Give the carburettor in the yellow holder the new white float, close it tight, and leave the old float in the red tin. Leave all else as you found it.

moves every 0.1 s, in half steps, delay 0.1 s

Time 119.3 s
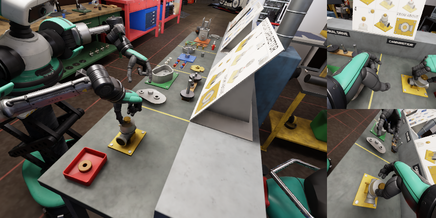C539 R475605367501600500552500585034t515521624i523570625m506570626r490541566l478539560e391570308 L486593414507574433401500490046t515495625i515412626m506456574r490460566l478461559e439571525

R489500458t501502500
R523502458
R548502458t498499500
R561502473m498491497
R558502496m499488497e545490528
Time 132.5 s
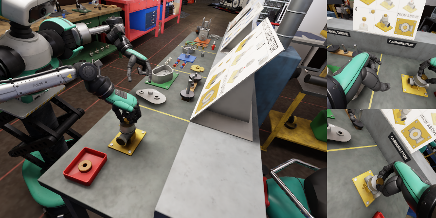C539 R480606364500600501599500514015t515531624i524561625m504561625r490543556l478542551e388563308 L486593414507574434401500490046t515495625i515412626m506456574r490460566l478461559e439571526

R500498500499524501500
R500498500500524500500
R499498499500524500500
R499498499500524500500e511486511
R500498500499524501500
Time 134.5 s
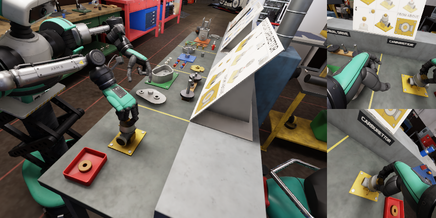C539 R480606364500600500588499453015t512531624i523561625m506561625r490543556l478542551e396556315 L486593414507574434401500490046t515495625i515412626m506456574r490460566l478461559e439571526

R499498499501508501500
R500498500500508500500
R500498500500510500500t509534485m498484492
R499498499500498500500
hold
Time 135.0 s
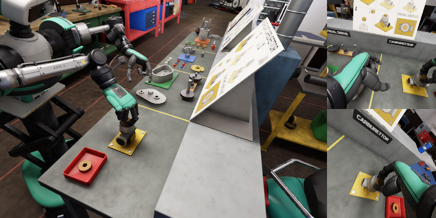C539 R480606364500600500584500446016t513530624i523561625m507562625r490543556l478542551e397556316 L486593414507574434401500490046t515495625i515412626m506456574r490460566l478461559e439571526

hold
hold
hold
R499498499500508500500t510534484
R499498499500516500500
R499498499500520500500
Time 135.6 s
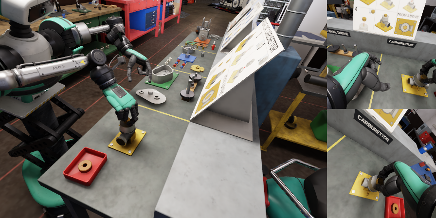C539 R480606364501600500584500446016t514530624i523561625m506561624r490543556l478542551e398556316 L486593414507574434401500490046t515495625i515412626m506456574r490460566l478461559e439571526

R500498500500520500500
R500498500499520501500
R499498499499520501500
hold
hold
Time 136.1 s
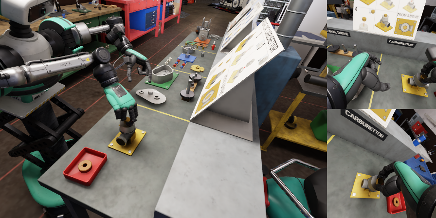C539 R480606364500600500574500433016t514530624i523561625m506561624r490543556l478542551e401555319 L486593414507574434401500490046t515495625i515412626m506456574r490460566l478461559e439571526

R500498500500502500500
hold
Rt508527490i498485495m499489495
Rt503509498i499495499m500496499
R499498499t500499500i500501500m500501500
Rt500499500
Rt500499499i500502499m500502499
Rt501499500i500502500m500502500
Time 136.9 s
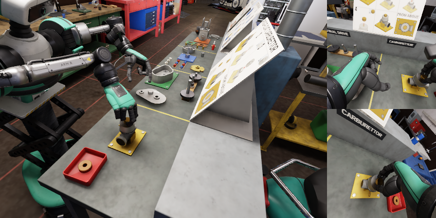C539 R480606364500600500574500432020t513528624i523563626m506563625r490543556l478542551e401555319 L486593414507574434401500490046t515495625i515412626m506456574r490460566l478461559e439571526

Rt501495500i500506500m500506500r500499501l500499501
Rt502489500i500511500m500511501r500500503
Rt501491500r500499505l501498505
Rt501495500r500497505l501499504
Rm500503500r500498506l501499506
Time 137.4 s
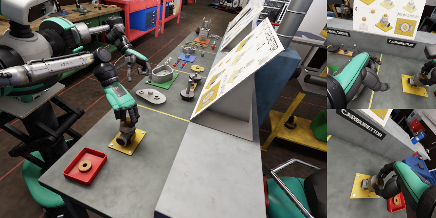C539 R480606364500600500574500432041t515518624i523575625m506574625r490542561l478540555e401555319 L486593414507574434401500490046t515495625i515412626m506456574r490460566l478461559e439571526

Rr500500503
Rr500501503l501499504
Rr500500502l500500502
R500496500l500500501
R500478500500500497500
R497456500499500493500e487480499
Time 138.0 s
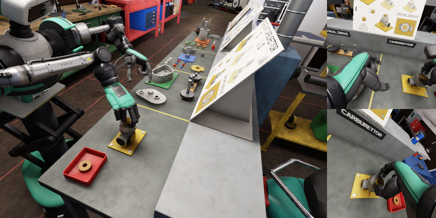C539 R480606364500600500574500432042t515518624i524575625m506576625r490541565l478539559e401555319 L486593414507574434401500490046t515495625i515412626m506456574r490460566l478461559e439571526

R494442497496500482500e477474494
R490440493493500470500
R483450480492500466500
R477460466492500463500
R473470453492500463500
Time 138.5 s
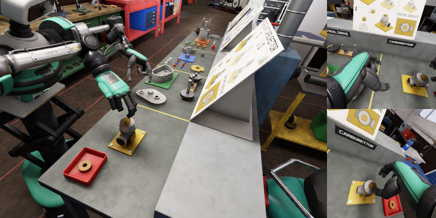C539 R479593361519598496572483433042t515518624i524575625m506576625r490541566l478539559e394551316 L486593414507574433401500490046t515495625i515412626m506456574r490460566l478461559e438571526

R469476446492500463500
R469480446492500466500
R470482450492498469500
R476484462493500476500
R485490473496500482500
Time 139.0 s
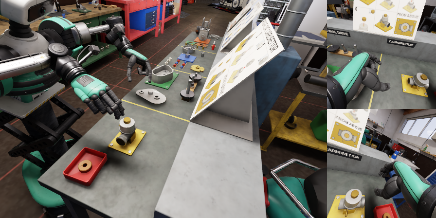C539 R472585347551585488561454435042t515518624i524575625m506576625r490541566l478539559e374559303 L486593414507574433401500490046t515495625i515412626m506456574r490460566l478461559e438571526

R493494487
hold
hold
R500500500
hold
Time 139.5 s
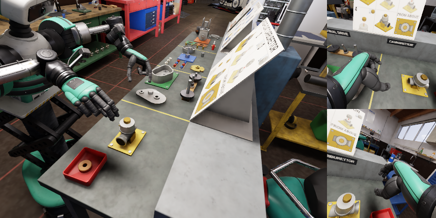C539 R471584344556582487558450436042t515518624i524575625m506576625r490541566l478539559e372561302 L486593414507574434401500490046t515495625i515412626m506456574r490460566l478461559e438571526

hold
hold
hold
hold
hold
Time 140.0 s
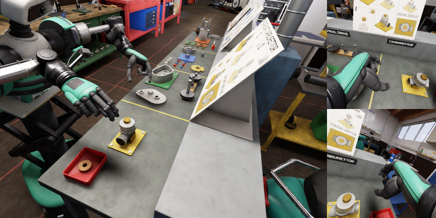C539 R471584344556582487558450436042t515518624i524575625m506576625r490541566l478539559e372561302 L486593414507574434401500490046t515495625i515412626m506456574r490460566l478461559e439571526

done
